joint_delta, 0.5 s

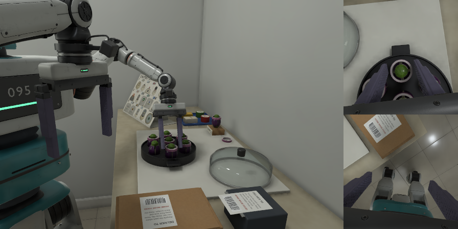R joints 109 5 -74 101 -67 102 -79, 302 41 257, 0 0 -100, 0 -100 0, 128. L joints 50 124 -72 122 124 -50 121, 284 452 87, 29 -31 -91, -72 -69 0, 59. Torso joints 373. Base. Camera 707 -259 455, -49 82 -28, 85 52 2

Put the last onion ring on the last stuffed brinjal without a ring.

R500500500499500500500500 L501512543483517455512500 B500500500
